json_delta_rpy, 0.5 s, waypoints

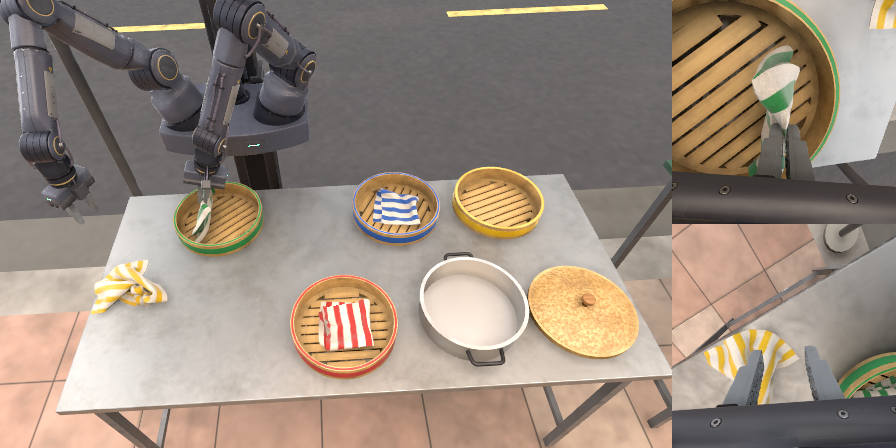R 442 -369 933, 0 0 -100, -90 45 0, 39. L 349 -90 862, 0 -32 -95, -1 -95 32, 4. Base. Camera 1288 251 1796, -65 3 -76, 7 100 -2

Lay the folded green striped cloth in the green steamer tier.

{"left": {"position": {"x": 0.0, "y": 54.4, "z": -43.0}, "rotation": {"roll": 0.5, "pitch": 0.4, "yaw": 0.0}, "grip": 0.05}, "base": {"forward": 0.2, "left": -0.1, "turn_left": 0.0}}
